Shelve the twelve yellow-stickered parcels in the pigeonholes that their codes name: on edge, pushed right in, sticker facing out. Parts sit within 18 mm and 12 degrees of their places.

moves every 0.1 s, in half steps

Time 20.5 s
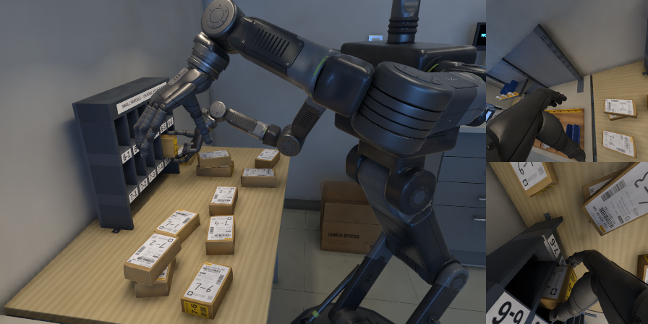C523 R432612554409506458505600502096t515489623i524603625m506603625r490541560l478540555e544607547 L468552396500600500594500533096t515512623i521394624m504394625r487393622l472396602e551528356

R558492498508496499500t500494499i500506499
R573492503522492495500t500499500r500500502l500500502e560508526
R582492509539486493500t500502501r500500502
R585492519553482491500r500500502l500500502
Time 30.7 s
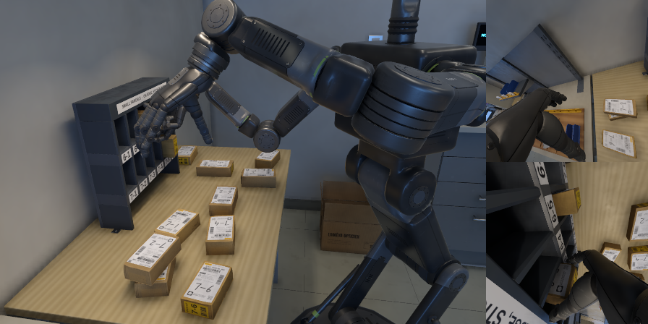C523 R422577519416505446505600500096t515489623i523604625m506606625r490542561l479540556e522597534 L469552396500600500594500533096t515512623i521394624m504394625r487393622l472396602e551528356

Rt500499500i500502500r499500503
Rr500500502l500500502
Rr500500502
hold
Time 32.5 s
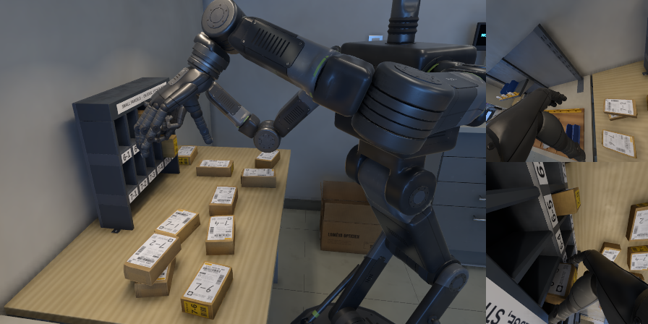C523 R423577519416505446505600500096t515488623i523604625m506607625r490540566l478539560e522597534 L469552396500600500594500533096t515512623i521394624m504394625r487393622l472396602e551528356

hold
Ri500504499
hold
R502498498i500504499
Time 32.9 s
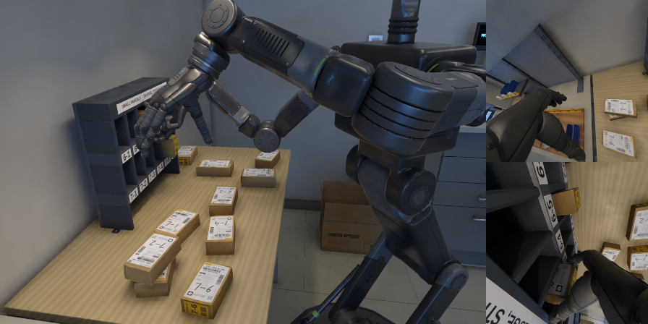C523 R423577519416505446505600500096t515488623i524606624m506607625r490540566l478539560e522597534 L469552396500600500594500533096t515512623i521394624m504394625r487393622l472396602e551528356

R504500497i500501500
Ri500499501
R508500499
R512498498
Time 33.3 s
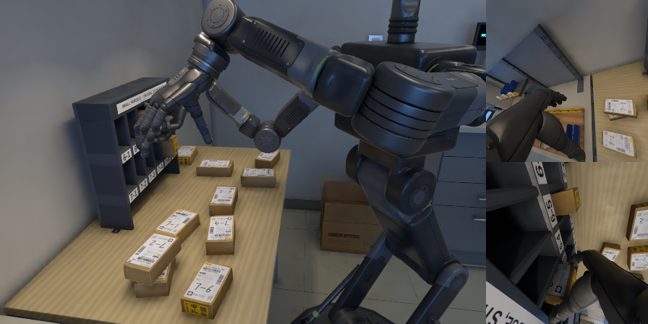C523 R423578519416505446505600500096t515488623i524606624m506607625r490540566l478539560e522598534 L469552396500600500594500533096t515512623i521394624m504394625r487393622l472396602e551528356

R524498499
R540496497502498500500
R556496497506492499500
R568496499516482500500
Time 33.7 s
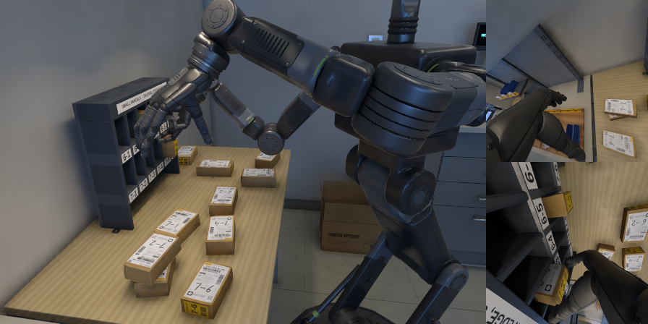C523 R430578518417506444506600502096t515488623i524605625m506607625r490540566l478539560e526601535 L469552396500600500594500533096t515512623i521394624m504394625r487393622l472396602e551528356

R575504504528470500500
R573514507538460501500
R572524509545452502500
R568532511547450506500e548486593
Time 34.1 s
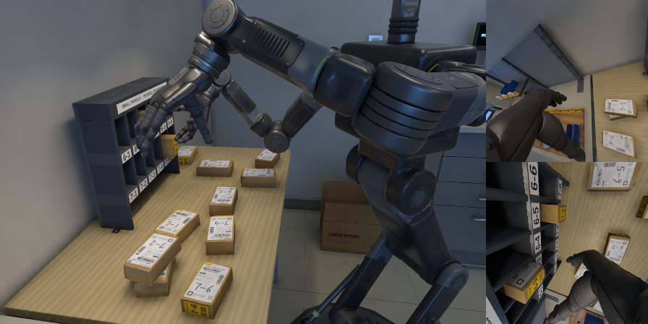C523 R446581519434521428501596528096t515488623i524605625m506607625r490540566l478539560e533601545 L469552396500600500594500533096t515512623i521394624m504394625r487393622l472396602e551528356

R564540514546450510500e559484595
R562546514544450514500e565488578
R560548512543448519500e568496554
R556552513541448523500
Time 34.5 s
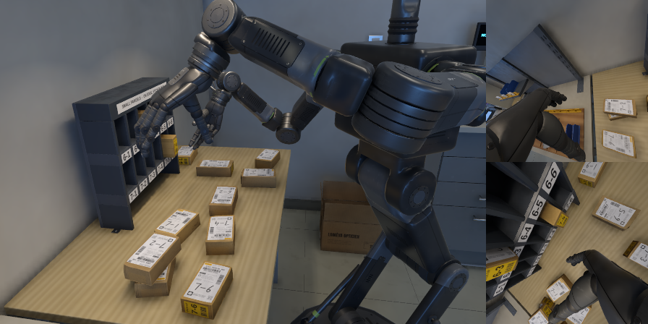C523 R459592522458541419477582553096t515488623i524605625m506607625r490540566l478539560e546599561 L469552396500600500594500533096t515512623i521394624m504394625r487393622l472396602e551528356

R552554515540450525500
R550558516538450529500
R548558516535450534500
R546562514531450536500
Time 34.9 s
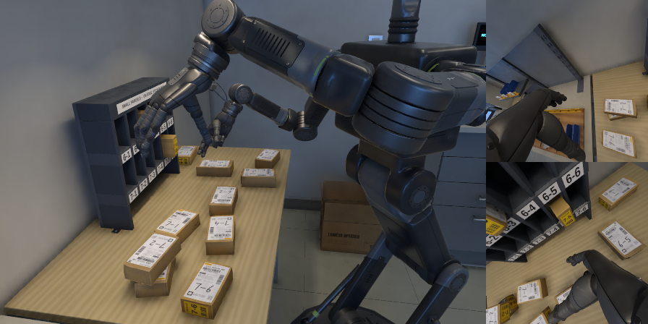C523 R470604525477556421442558558096t515488623i524605625m506607625r490540566l478539560e563600568 L469552396500600500594500533096t515512623i521394624m504394625r487393622l472396602e551528356

R544566514529450539500
R542568515526450541500
R540570513522450542500
R534572512516450544500
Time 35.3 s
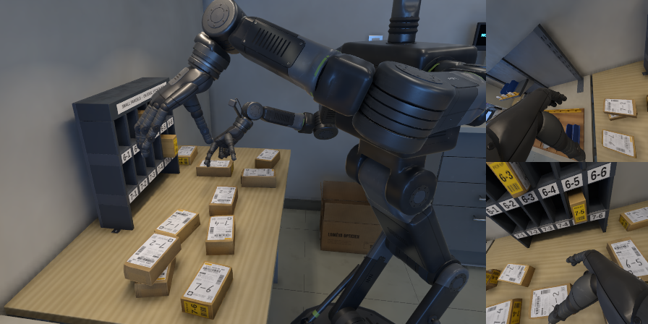C523 R479619529488566425412528539096t515488623i524605625m506607625r490540566l478539560e582599569 L469552396500600500594500533096t515512623i521394624m504394625r487393622l472396602e551528356

R527566509514454543500
R519556508509462535500
R511540505505474526500
R504520501504486514500
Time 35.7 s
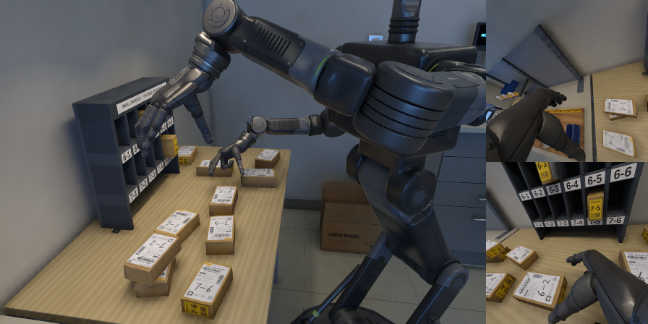C523 R483631531491568427401503514096t515488623i524605625m506607625r490540566l478539560e589597569 L469552396500600500594500533096t515512623i521394624m504394625r487393622l472396602e551528356

R502508498503494508500
hold
hold
hold
R502498500
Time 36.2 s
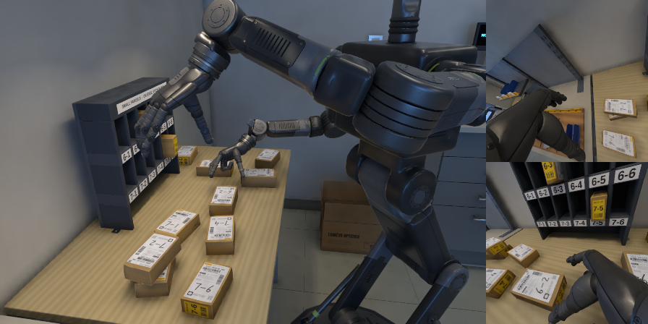C523 R483632531491568427401500512096t515488623i524605625m506607625r490540566l478539560e589598569 L469552396500600500594500533096t515512623i521394624m504394625r487393622l472396602e551528356

hold
R501504494
R500512486
R499522476
R496532470
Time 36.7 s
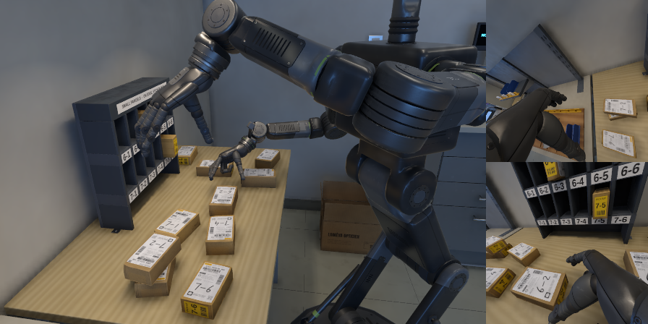C523 R483635528491568427401500512096t515488623i524605625m506607625r490540566l478539560e589599567 L469552396500600500594500533096t515512623i521394624m504394625r487393622l472396602e551528356

R496534468
R496534468
R498530472500500498500
R499522478
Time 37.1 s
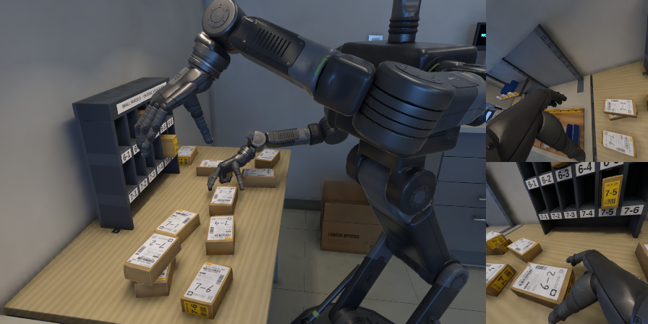C523 R482643522492568427401500512096t515488623i524605625m506607625r490540566l478539560e587603563 L469552396500600500594500533096t515512623i521394624m504394625r487393622l472396602e551528356

R500512488
R501504494
hold
hold
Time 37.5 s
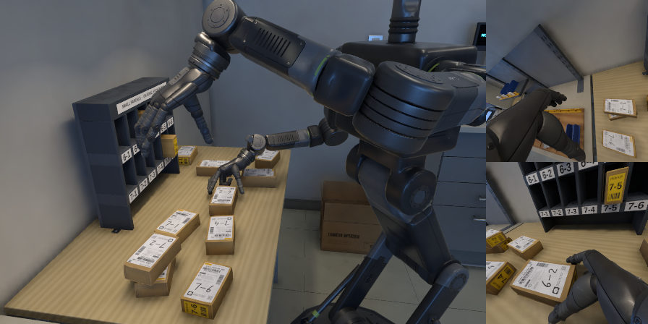C523 R482645521492568427401501512096t515488623i524605625m506607625r490540566l478539560e587603562 L469552396500600500594500533096t515512623i521394624m504394625r487393622l472396602e551528356

R500498498
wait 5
R500498500
hold
hold
hold
Rt500504501i500495501m500495500
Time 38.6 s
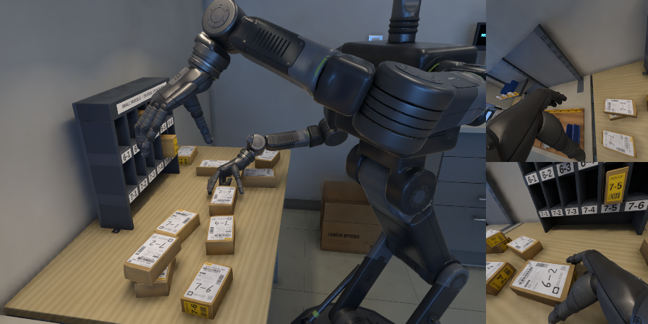C523 R481645521492568427401501512096t515488623i524605625m506607625r490540566l478539560e587603562 L469552396500600500594500533096t515512623i521394624m504394625r487393622l472396602e551528356

Rt500510502i500490501m500490500
Rt500511501i500490500m500488500
Rt500501500i500505498m500488500
Rm500488500
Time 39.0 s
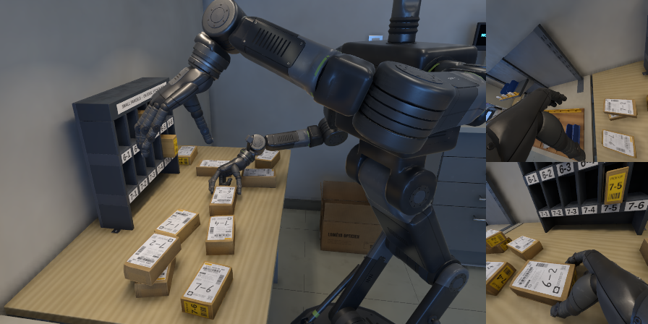C523 R481645521492568427401501512083t515497624i524596626m506594625r490540566l478539560e587603562 L469552396500600500594500533096t515512623i521394624m504394625r487393622l472396602e551528356

Rt500500501i500505500m501500500
Rt500515502i500490501m500499500r500500499l501500498
R502498498t500525502i499484502m500496500r500500497
R502494498t500525500i499485501m500490499l501500497
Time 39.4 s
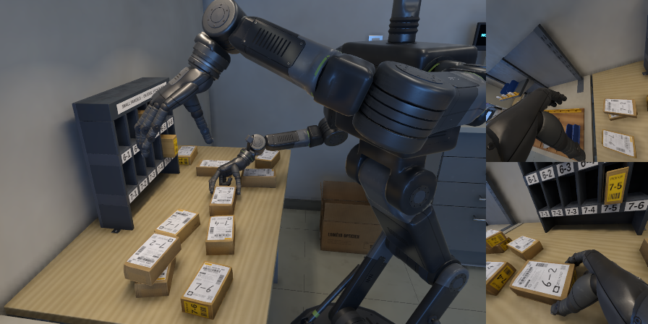C523 R482645521492568427401501512077t515502626i523594626m506594626r490540565l479539558e587603562 L469552396500600500594500533096t515512623i521394624m504394625r487393622l472396602e551528356

R500484498500502500500t500518500m500486499r500500497
R499468496499506496500r500500497l501500497
R501450494498516486500t501517500r500500497
R500434488495526474500i500492501r500500497l500501498
